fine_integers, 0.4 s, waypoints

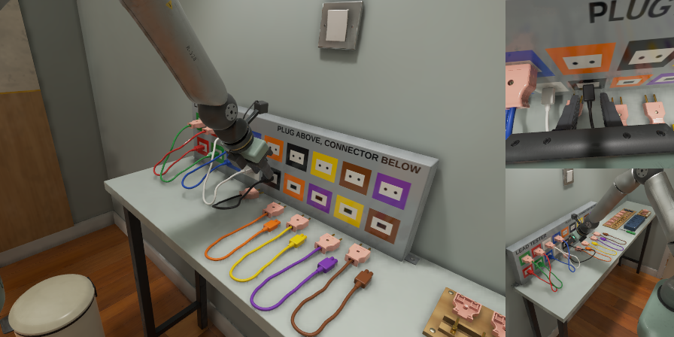R 664 -92 90, 63 0 -78, 0 -100 0, 32. Camera 155 -543 403, 66 63 -41, 70 -71 4
66398,-9211,9045,29599,62,10509,3152

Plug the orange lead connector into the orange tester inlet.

57628,-17990,5462,30142,-113,8834,3452
